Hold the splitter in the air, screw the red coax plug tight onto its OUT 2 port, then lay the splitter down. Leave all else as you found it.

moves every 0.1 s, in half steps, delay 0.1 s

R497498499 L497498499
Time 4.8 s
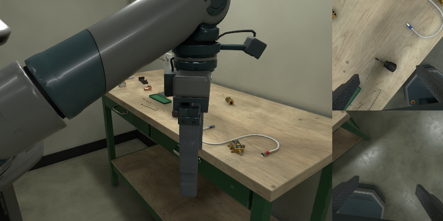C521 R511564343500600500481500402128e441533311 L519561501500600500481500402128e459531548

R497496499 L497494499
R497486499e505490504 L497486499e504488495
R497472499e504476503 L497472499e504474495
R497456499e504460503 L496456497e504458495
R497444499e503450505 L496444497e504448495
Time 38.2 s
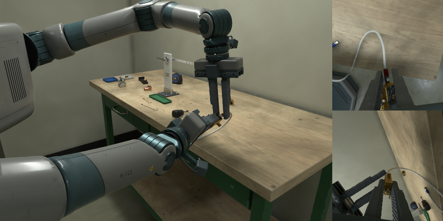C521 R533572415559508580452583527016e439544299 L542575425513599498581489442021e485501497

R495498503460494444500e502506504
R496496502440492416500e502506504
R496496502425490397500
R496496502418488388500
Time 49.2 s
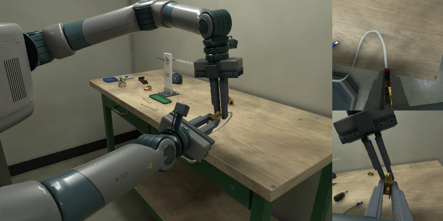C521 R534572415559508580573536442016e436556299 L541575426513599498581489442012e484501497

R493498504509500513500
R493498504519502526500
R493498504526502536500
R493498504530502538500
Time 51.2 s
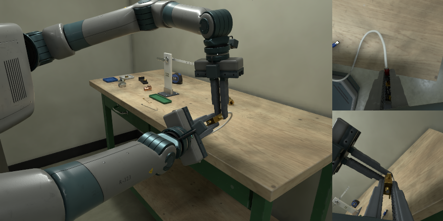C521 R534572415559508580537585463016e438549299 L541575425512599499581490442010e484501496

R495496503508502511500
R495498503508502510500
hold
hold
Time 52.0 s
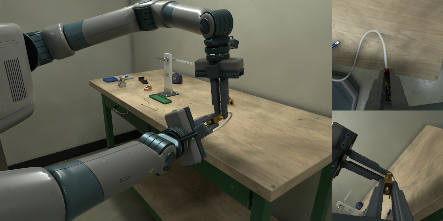C521 R534572415559508580532589467016e438549299 L541575425511599499581490442011e485501496

hold
hold
R496496505507502508500 L496498500497500499500
R496496505519502522500e508488507 L494498497496500500500
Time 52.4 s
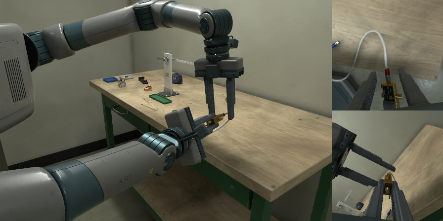C521 R534572415559508580531589468016e438549299 L541575426512599499581489442050e484501496

R494496506528504535500 L491496491493500504500
R493496504532504542500e506482503 L488494486489502506500
R493498504527504537500e506486503 L484492484486502508500
L484492484483502507500
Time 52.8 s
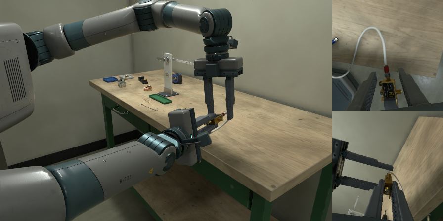C521 R534572415559508580512597481016e438548299 L540574424510599495581489442050e485501497

L482492485485502506500
L486494487489502504500
L491494491493502504500
hold
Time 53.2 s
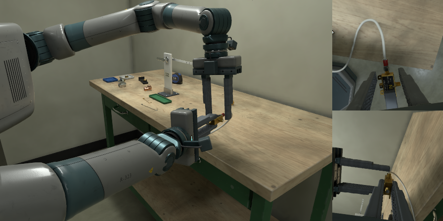C521 R533572415559508580505599486016e438547299 L538573421507599487580487442050e485503500

L496496497498500501460
L497498499498500501460
L496498500500500500462
hold
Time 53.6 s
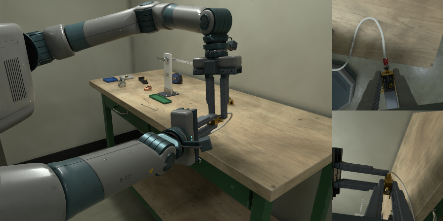C521 R534572415559508580505599486016e438547299 L538573421506599486580487442027e485503501

hold
L498498501
hold
R496496505
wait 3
R495496503502500499524
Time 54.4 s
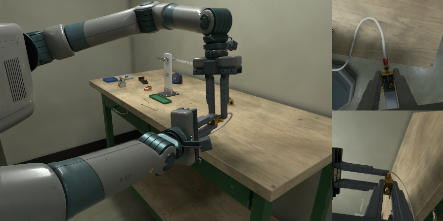C521 R534572415559508580505599486016e438547299 L538573421506599486580487442027e485503501

hold
hold
hold
R494498501 L499498503
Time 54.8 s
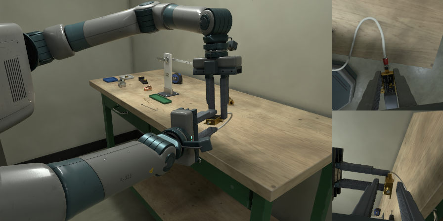C521 R534572415559507580506599487040e438547299 L538573421506599486580487442027e485503500

R487496493 L509500513
R478494480 L523504526500504500500
R465492462 L547516540504510500500
R454492450 L565530549510516501500
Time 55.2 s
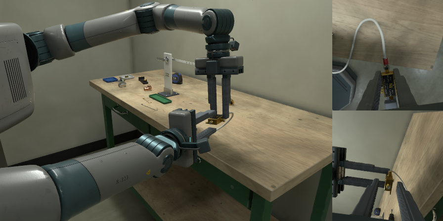C521 R532572413559507580506599487040e437547298 L540574423505599486580487441027e485504501

R452492446 L581550549514522501500
R457492451 L586564544517526502500
R465494462 L581578535517528502500
R473496476 L571586530516526500500e509568392
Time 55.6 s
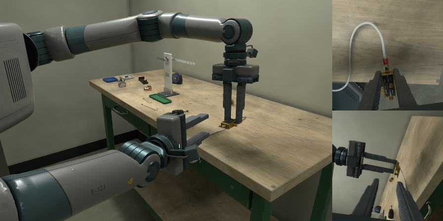C521 R525571404560507580506599487040e430544290 L554582431502600492572493431027e487511494

R482496487 L551586522512520500500
R489496497 L535580513508514498500
L518566508505508497500
L507550505504504498500
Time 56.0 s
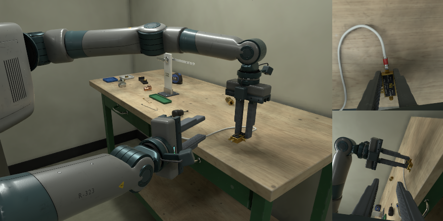C521 R523571401559507580506599487040e427542287 L562597434500600498563499423027e488521480

L500530504502502499500
L496518502
L496508502
L496506502
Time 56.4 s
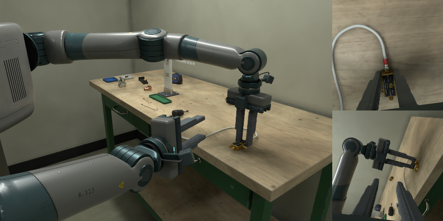C521 R523571401559507580506599487040e427542287 L563602434501600500562499422027e488526477

hold
hold
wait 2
R499498503
R500498504
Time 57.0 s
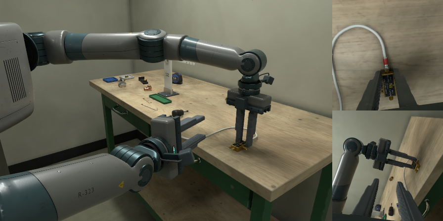C521 R523571401559507580506599487040e427542287 L563603434501600500562500422027e488527476

hold
hold
hold
L496500502500500500519
